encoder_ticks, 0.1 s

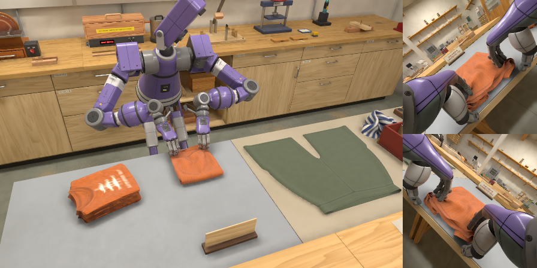R joints 66 42 -61 136 13 -85 60, 442 -67 821, 15 4 -99, 96 23 15, 40, tips 15 20 124, 21 74 125, 4 75 125, -12 75 122. L joints 83 47 -79 136 15 -81 73, 441 75 821, 15 -3 -99, -96 22 -16, 40, tips 15 -20 124, 21 -74 125, 4 -75 125, -13 -75 121. Torso joints 361. Base. Camera 1527 -324 1721, -76 28 -58, 33 94 2
2802,2521,1357,3593,2197,1080,2726,40,15,20,124,21,74,125,4,75,125,-12,75,122,2990,2588,1150,3601,2224,1123,2883,40,15,-20,124,21,-74,125,4,-75,125,-13,-75,121,361,0,0,2048

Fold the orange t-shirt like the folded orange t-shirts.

2801,2521,1357,3591,2195,1082,2726,40,15,20,124,21,75,125,4,75,125,-12,75,122,2988,2589,1149,3600,2221,1125,2884,40,15,-20,124,21,-74,125,4,-75,126,-13,-76,121,361,0,0,2048
